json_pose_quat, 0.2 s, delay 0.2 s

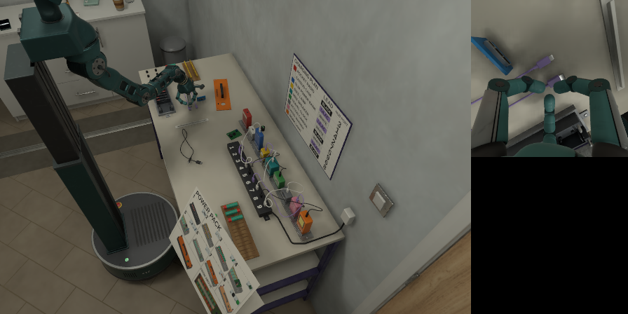R 475 296 17, 0 -18 -98, -86 -49 9, 16, tips 0 -17 137, 14 8 136, -14 8 136. Base. Camera 221 -1145 1298, 22 60 -77, 94 -34 1
{"arm": {"position": [0.475, 0.296, 0.017], "rotation": [0.078, 0.863, -0.497, 0.042], "gripper": 0.016, "thumb": [0.000, -0.017, 0.137], "index": [0.014, 0.008, 0.136], "middle": [-0.014, 0.008, 0.136]}, "base": [0.000, 0.000, 0.000]}

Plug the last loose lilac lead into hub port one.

{"arm": {"position": [0.475, 0.296, -0.003], "rotation": [0.076, 0.863, -0.497, 0.043], "index": [0.013, 0.008, 0.137]}}
